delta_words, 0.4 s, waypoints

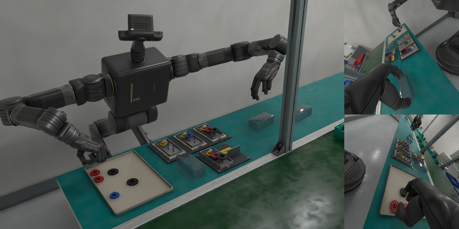R -309 622 940, 1 100 0, 97 -1 23, 7, tips 17 31 106, 18 63 108, 6 44 74, -10 40 66, -21 39 59. L 348 539 1285, 0 100 0, 74 0 67, 59, tips 15 -10 125, 24 -84 125, 6 -84 125, -10 -40 66, -21 -39 60. Base. Camera 661, -3 43 90, 100 7 0

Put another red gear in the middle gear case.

R left 6 down 6 near 5 tipaway 0 close 1t500500500i500500500m500500500r500500499l500500499 L right 0 open 1t500500500i500501500m500500500r500500500l500500500 B500500500
